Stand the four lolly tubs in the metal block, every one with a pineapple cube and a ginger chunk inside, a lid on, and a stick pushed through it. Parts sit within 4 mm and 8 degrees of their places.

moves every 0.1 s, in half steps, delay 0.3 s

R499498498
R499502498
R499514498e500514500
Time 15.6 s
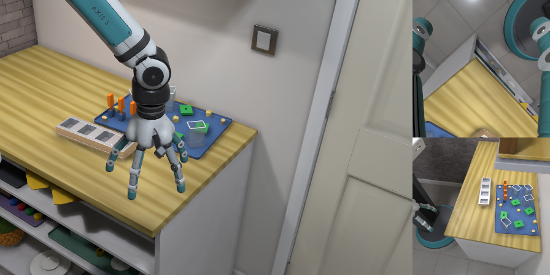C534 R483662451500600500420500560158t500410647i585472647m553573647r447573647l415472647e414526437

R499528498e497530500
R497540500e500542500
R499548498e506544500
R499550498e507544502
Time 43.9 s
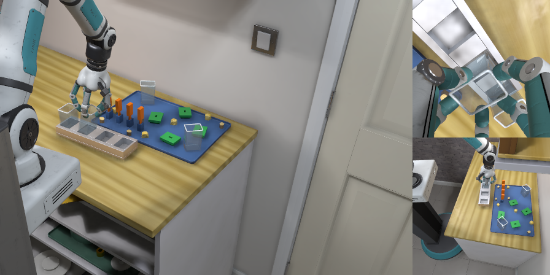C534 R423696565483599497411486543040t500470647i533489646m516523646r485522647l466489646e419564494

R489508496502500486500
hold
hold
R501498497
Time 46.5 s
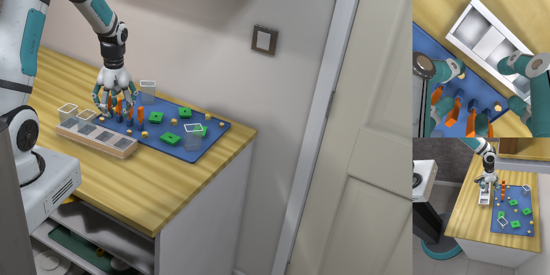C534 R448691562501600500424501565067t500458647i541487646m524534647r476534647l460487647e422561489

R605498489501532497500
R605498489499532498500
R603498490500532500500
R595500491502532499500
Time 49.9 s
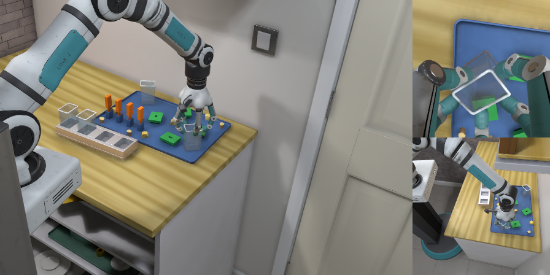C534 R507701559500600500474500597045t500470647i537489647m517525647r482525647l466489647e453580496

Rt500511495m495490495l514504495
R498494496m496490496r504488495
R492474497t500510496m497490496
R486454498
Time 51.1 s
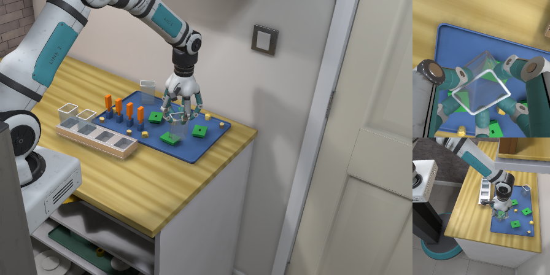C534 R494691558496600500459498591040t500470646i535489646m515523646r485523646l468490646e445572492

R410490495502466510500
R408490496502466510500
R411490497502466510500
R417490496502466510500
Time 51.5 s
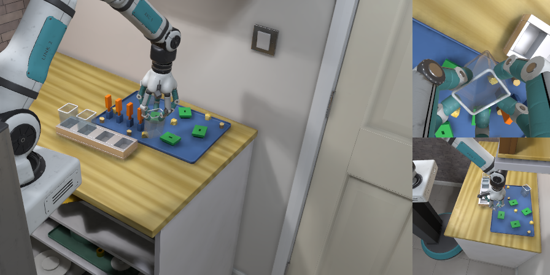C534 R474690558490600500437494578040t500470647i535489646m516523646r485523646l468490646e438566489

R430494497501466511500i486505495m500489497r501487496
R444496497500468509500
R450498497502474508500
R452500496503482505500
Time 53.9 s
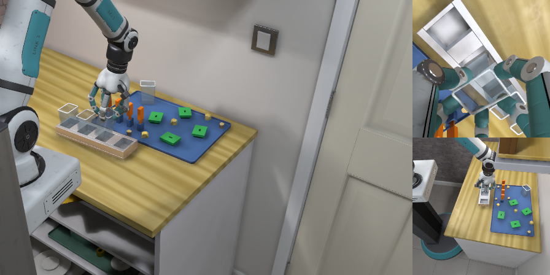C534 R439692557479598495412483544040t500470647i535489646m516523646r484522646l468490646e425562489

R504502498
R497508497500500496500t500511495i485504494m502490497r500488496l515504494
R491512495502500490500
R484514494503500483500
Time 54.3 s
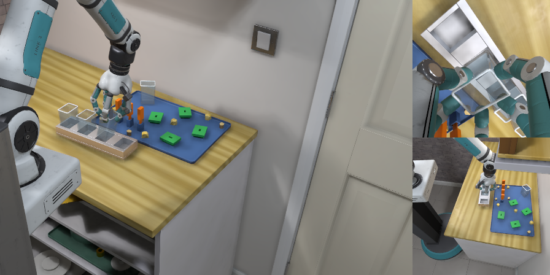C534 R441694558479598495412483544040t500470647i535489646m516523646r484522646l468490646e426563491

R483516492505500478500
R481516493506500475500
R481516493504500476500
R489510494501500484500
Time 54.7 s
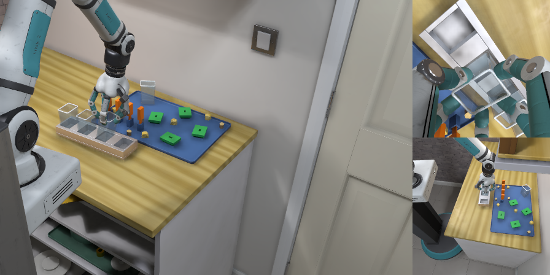C534 R439696557486599496411489544040t500470646i535489646m516523646r485522646l468490646e424563491

R497502497
hold
hold
R501498497501500502500t500506498i492502498m501495499r500494499l508502498
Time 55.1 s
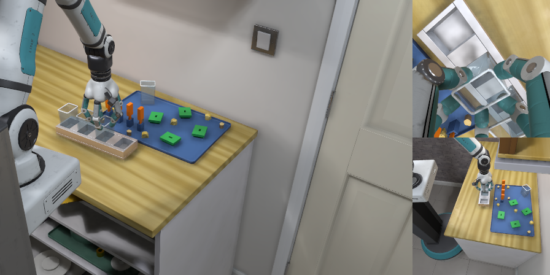C534 R436700557501600499410502544040t500470646i535489646m516523646r485522646l468489646e419562490

R501500497t500499500i499500500m500499500r500499500l501500500
Ri501500500m501500500r499500500l499500500
Rm501501500r499500500
R501498497t500500499i501500500r499501500l499500500
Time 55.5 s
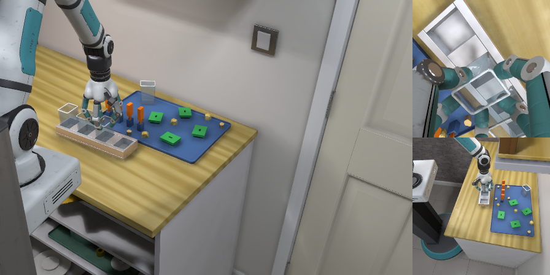C534 R436700557501600499410502544041t500470646i535489646m516523646r485523647l468489646e419562490

R501494497t500499500m501501500r499501500
R502488495t500495500i504498500m504504500r496504500l495498500
R502482495t500490500i508497500m507508500r492509500l492497500
R503476497t500492500l494498500
R502472499i504499500m504506500
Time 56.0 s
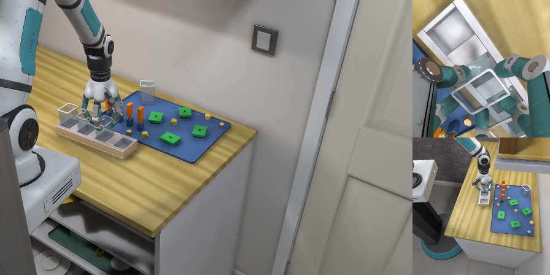C534 R436699557501600499410501544045t500468646i537488647m517524646r484524647l466489647e419561490

R505470511i501500500l501500500
R512472525500502500500t500499500m502502501r499502500l501500500
R518482538502512499500i499501500
R520492548502522499500i498501500m501501500
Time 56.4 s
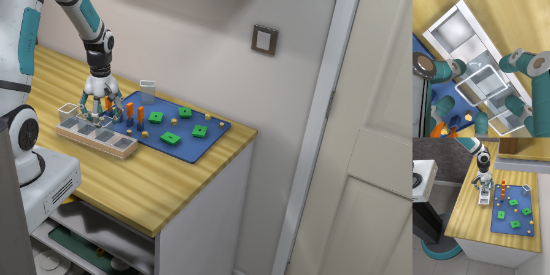C534 R436695556501600499410501544064t500459647i544486647m523532646r477532647l460487647e419560487

R524498562503530501500i497501500
R530500574503534501500i497501500
R533500582503536501500
R534500583503536501500
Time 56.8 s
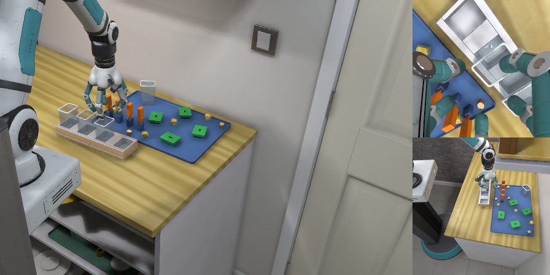C534 R439691564502600500414501551068t500458647i543486647m525534647r476534647l460487647e420561490

R534498583504536500500
R534498583504536500500
R533498582504536500500
R533500582504536500500
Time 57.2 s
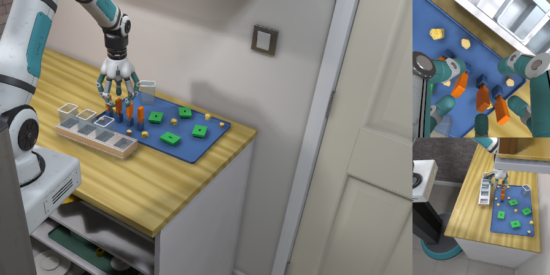C534 R446692582501600501430500572068t500458647i540487647m525534646r476534647l460487647e423570501

R533500582504536500500
R532500580503534501500
R528498571503534501500
R525498559504536500500
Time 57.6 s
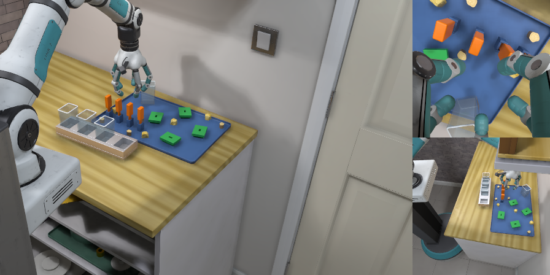C534 R453692600501600502452498588068t500458647i540487647m525534646r476534647l461487647e427582511

R519498546504532500500
R516498539504526500500
R517500543502516499500
R520502544
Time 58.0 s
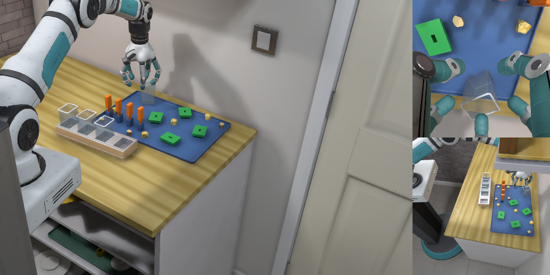C534 R459692616501600503476497597068t500458647i540487647m525534646r476534647l461487647e430597521

R513502529
hold
hold
hold
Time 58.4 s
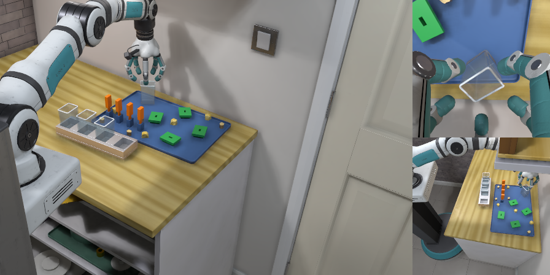C534 R462693626502600504489496599068t500458647i540487647m525534646r476534647l461487647e432612526

R501498497
hold
R503506497
R504522498503500501500
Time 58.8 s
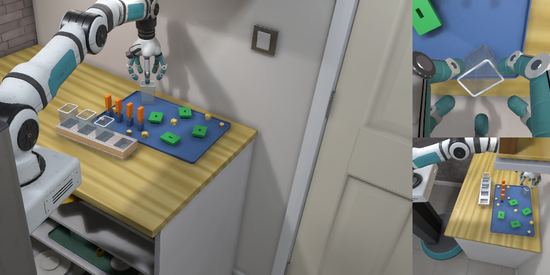C534 R463692627502600504489496599068t500458647i540487647m525534646r476534647l461487647e433615527

R504536498t500503500i497501500m499498500r502497500l503501500
R502540499t500505500i495501500m497496500r503495500l505502500
R502534499t500505500l505502500
R501518497t500505500i495501500m497496500r503495500l505502500
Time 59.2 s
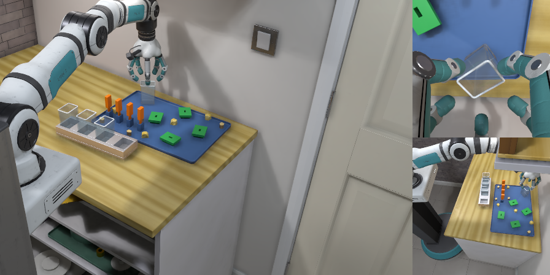C534 R463695627502600505489495599068t500458647i540487647m525534646r476534647l461487647e433616527

Rt500505500i495502500m497496500r503495500l505502500
Rt500505500r504495500l506502500
Rt500505500i501500500m497496500r504495499l501500499
Rt500505500i501499499m497496500r504495499
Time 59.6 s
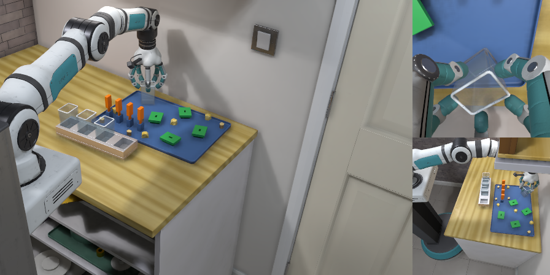C534 R463702628502600505489495599057t500463647i536488647m522530646r479530647l465489647e433620528

Rt500505500r501499499
Rt500500499m497496500
Rt500501500m500499500r500499500
Rt500505498i494502499m497496498r504493498l506502498
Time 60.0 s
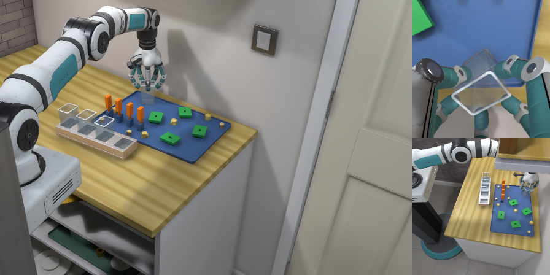C534 R463702628502600505489495599046t500469647i536489647m519526646r482525647l466489647e433620528

Rt500510497i489504497m495492496r507489496l511503497
Rt500512495i486505495m492489494r509487494l514504495
Rr507488494l513504495
Rm494490495
Ri487503496m496489496r505488495
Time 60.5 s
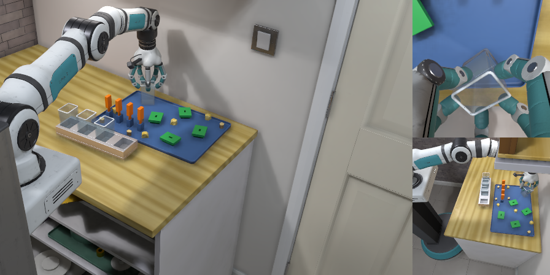C534 R463702628502600505489495599042t500470647i535489646m517524646r484524646l467490646e433620528

R500496496m497489496r504488495
hold
hold
hold
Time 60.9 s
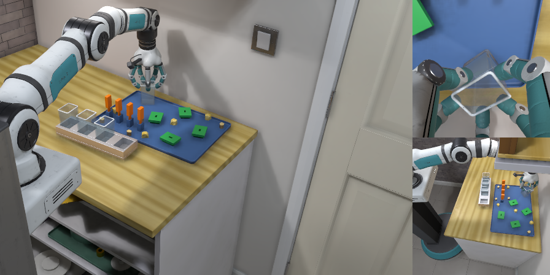C534 R463702628502600505489495599040t500471647i534490646m515523646r486523646l468490646e433620528

R502470495
R500442491m498489496r503487495
R498416477
R497414460500498500500
R497428455501492502500
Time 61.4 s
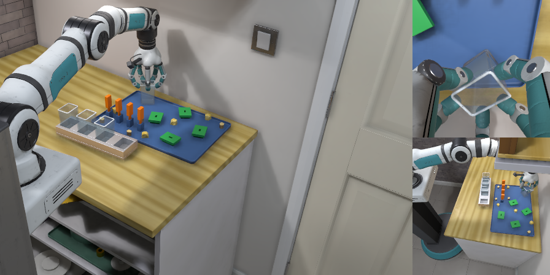C534 R463700628502600505489495599040t500471647i534489646m515523646r485523646l468490646e433619528

R497456455500486504500
R497474455501476506500m498489496r502487495
R497478451501468506500
R497480435502464508500
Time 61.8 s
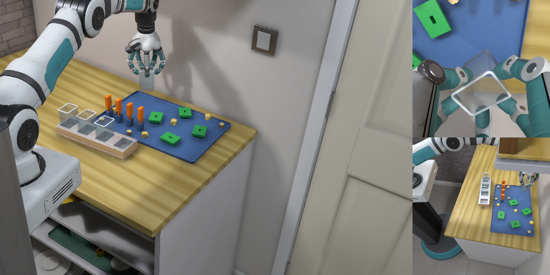C534 R462684621501600506486494599040t500471647i534489646m515523646r485523646l468490646e432600522

R495482423502464508500
R495482417502464508500m499489496r501487495l513504495
R494484415502464508500
R495484412502466508500
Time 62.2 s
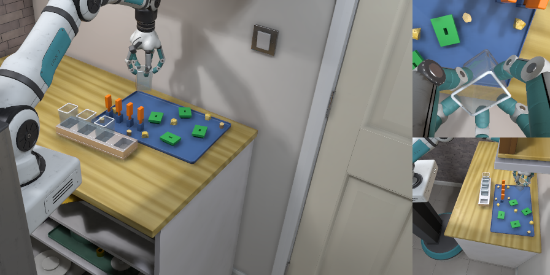C534 R461679611495600506466492594040t500471647i534489646m515523646r485523646l468490646e432587514

R493484413502466508500
R493484413502464508500m500489496
R494486415502464508500
R495488418502464508500
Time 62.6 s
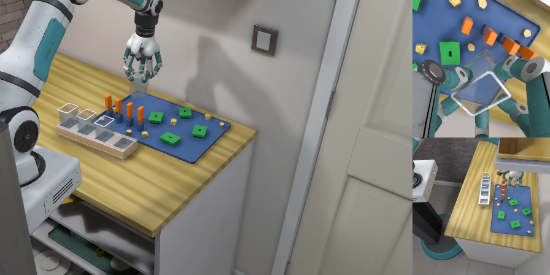C534 R460676593488599506443488581040t500471647i534489646m516523646r485523646l468490646e432574502

R495492427502464508500m500489496r500487495
R496496438502464508500
R497504446501466506500
R496516443500478504500
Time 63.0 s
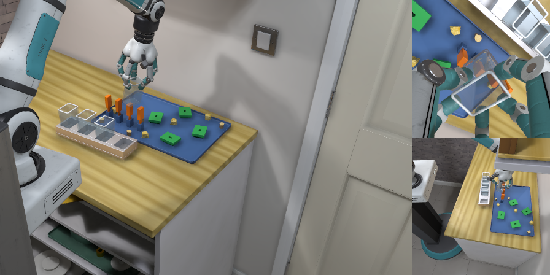C534 R458674575481598504425483564040t500470647i535489646m516523646r485523646l468490646e431565491

R495530436m501489497r499487496
R494546434498498501500
R495556441
R497560455
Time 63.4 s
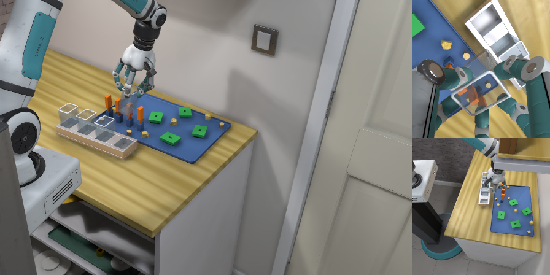C534 R457675563476597500413479545040t500470647i534489646m516523645r485522646l468490646e430561486

R498554468
R500532480
hold
hold
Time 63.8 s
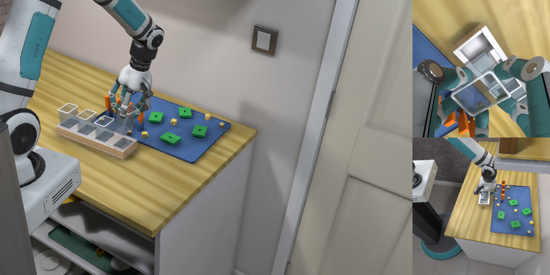C534 R456686551476597500413478544040t500470647i534489646m516523646r485522646l468489646e431561484

hold
hold
hold
Ri486503495
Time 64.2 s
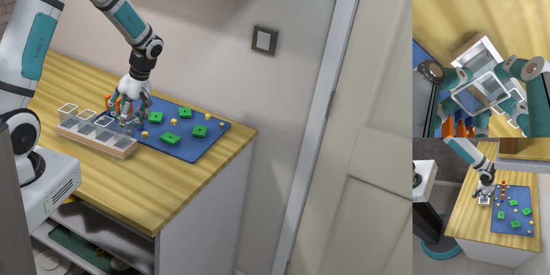C534 R456691549476597499413479544040t500470647i534489646m516523646r485522646l468489646e432561485

R500500500
hold
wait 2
R498504496502500499500
R498510496
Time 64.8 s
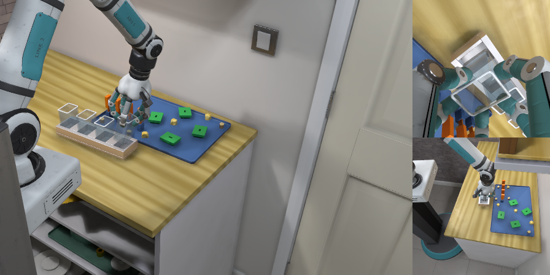C534 R456691549476597499413479544040t500470647i534489646m516522646r485522646l468490646e432562485

R498514496
R501512497
R506508499
R512502501
R510500502
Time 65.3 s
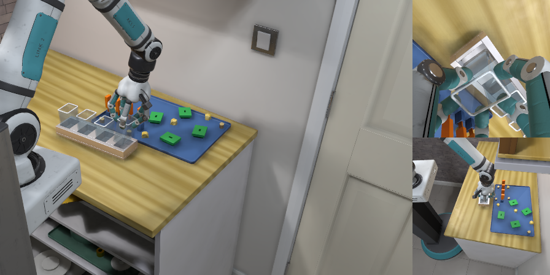C534 R455693549476597500413479544040t500470647i534489646m516522646r485522646l468490646e432562485

R504502498501500497500
R497508497502500495500
R492512497503500492500
R487514495504500485500
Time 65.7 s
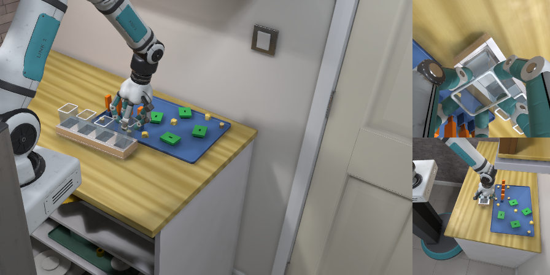C534 R457694550476597500413479544040t500470647i534489646m516522646r485522646l468489646e434563487

R482516495505500478500t500512495m501490497r499488496l514503495
R480516494504500474500
R480516494504500476500
R487508495504500485500
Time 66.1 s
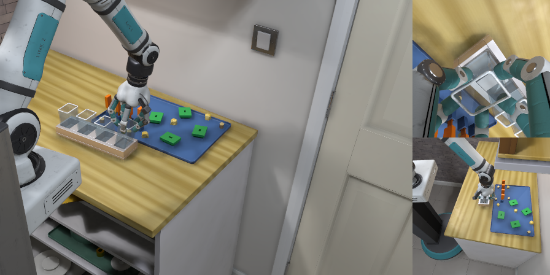C534 R455697549482598501412484544040t500470647i534489646m516522646r485522646l468490646e432562486

hold
hold
hold
R501500497t500506498i493501498m500495499r500494499l507502498
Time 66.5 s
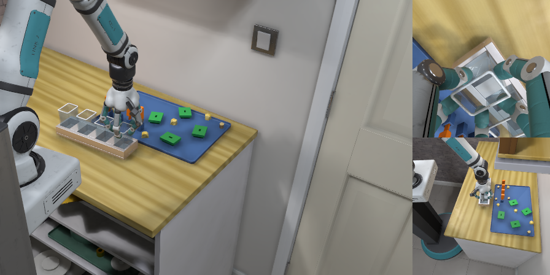C534 R452700549498600504410496544040t500470647i534489646m516523646r485522646l468489646e426560485

R501502497t500499500i499500500m500499500r500499500l501500500
Ri501500500m501500500r499500500l499500500
R501500497m501500500r499500500
R501498497t500500499i501500500m501501500r499501500l499500500
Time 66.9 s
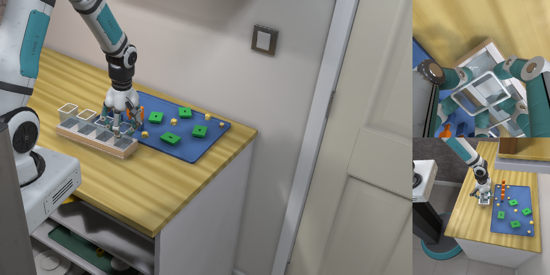C534 R452700549498600504410497544041t500470647i534489646m516523646r485523646l468489646e426560485

R501496497t500499500m501501500r499501500
R500488496t500495500i505498500m504504500r496504500l496498500
R502480495t500489500i508497500m507508500r493509500l492497500
R502470495t500492500r493508500
R502464499t500504499i498501500m499498500r501497500l503501500
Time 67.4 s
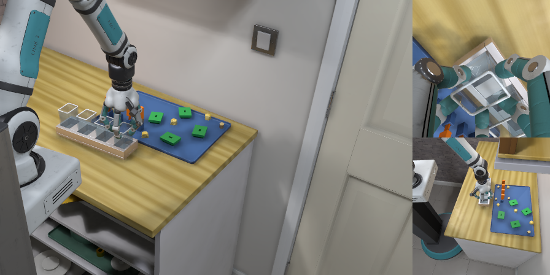C534 R452700549498600504410497544045t500468647i536489646m517524646r484524647l466489647e426560485

R504460505t500512500i492503500m495492500r506491500l509503500
R509462511500502500500t500513500i489503500m493491500r507490500l511504500
R513476514500512500500t500510500i489503500m496495500r503496500l511504500
R515490517497524499500t500504500i489503500m497496500r503496500l507502500
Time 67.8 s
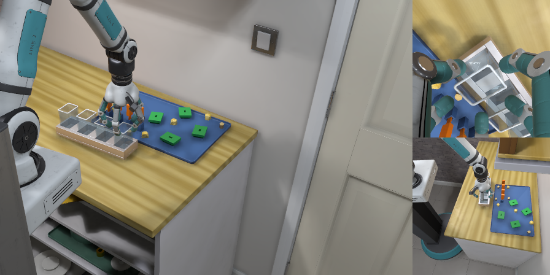C534 R452695548498600504410497544061t500460647i543486646m522531646r478531647l460487647e425558482

R518500525497532499500t500503500i490503500m498497500l505502500
R524506533497536499500i495502500l504501500
R527508536498538501500i499501499r501498499l502501499
R527510536500536500500i498501500r500499500l502501500
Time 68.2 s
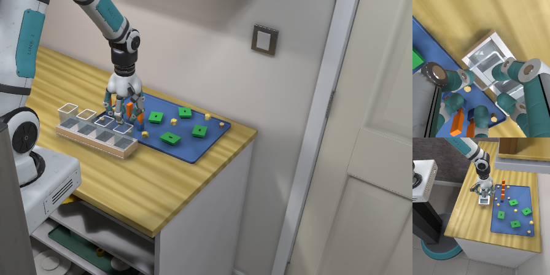C534 R454690552499600503414497552038t500474647i530490647m516522646r484522647l472491647e425558481

R524510533499536498500
R522510529499536498500
R518512525500536500500l501500500
R516514521498536501500
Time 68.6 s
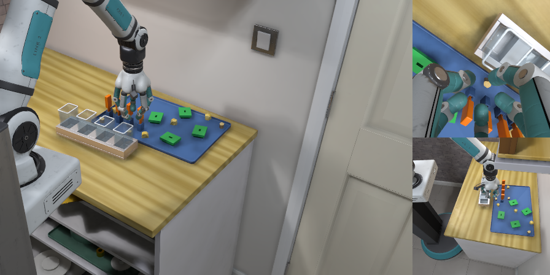C534 R460692560500600502431498573033t500475647i525492646m514520646r486520647l476492646e428562488

R516522521498526501500
R517532523500514500500
R515546517
R509552511
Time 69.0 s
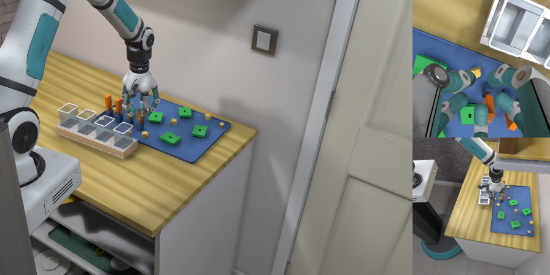C534 R464695565500600500453500588033t500475647i524493647m514520646r485520647l476492647e431567494

R506534504
R502512499
hold
hold
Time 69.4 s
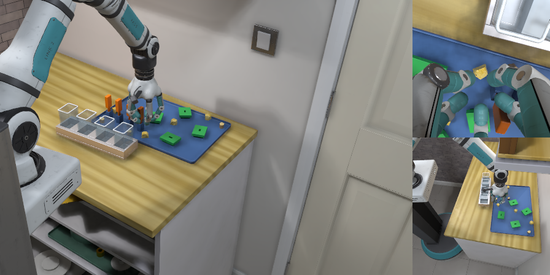C534 R467704570500600500459500591033t500475647i523493647m514520646r485520647l477492647e434573501

R499516498499504498500
R500536500499508498500
R500544500500508500500
R499540498500506500500t500502500i498500500m499499500r502498500l502501500
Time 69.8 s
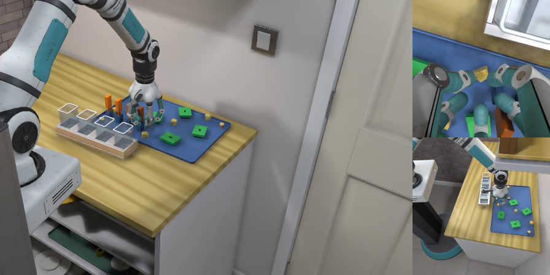C534 R467706570500600500459500591033t500475647i523493647m514520646r485520647l477492647e435574501

R501536497500504500500t500505500i495501500m497496500r504496500l505502500
R501530497t500505500r504495500
R501518497t500506500i495502500m497496500r504495500l505502500
Rt500505500i495502500m497496500r504495500l505502500
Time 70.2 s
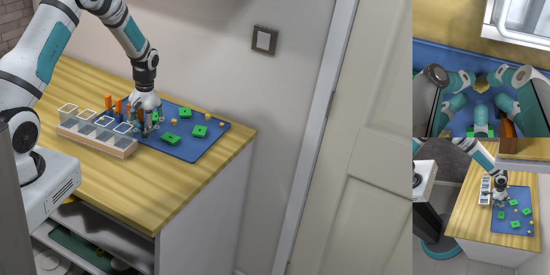C534 R467714570501600500464501593032t500476647i523493647m514520646r486519647l477492647e436579505

R499498498t500505500i495502500m497496500r504495499l505502500
Rt500506500i499500499m497496500r501499499l501500499
Rt500504500m497495500
Rt500503497i493503496m497496497r504494496l507502496
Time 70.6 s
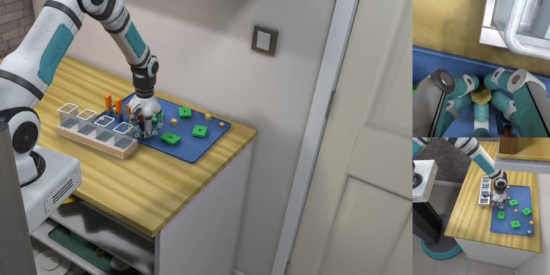C534 R467719570501600499464501593020t500483647i519494647m511516647r490514647l482494647e437581507

Rt500505496i489504495m495493495r507490495l512503495
Rt500504497i492503497m497496496r506492496l509502497
R500494496r505494497l507501498
R498470490
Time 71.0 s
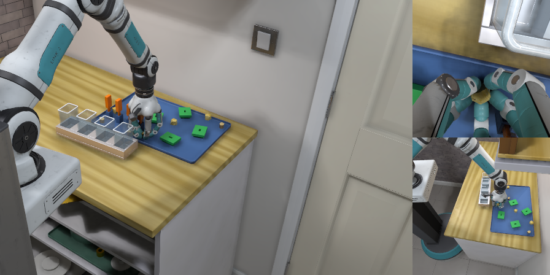C534 R467718570501600499464501593016t500485648i518494647m510513648r490514647l482495647e437581507

R492444484l507500497
R485418476
R477404473t500505497r506494496
R457408478i492503496m497496497l508500496
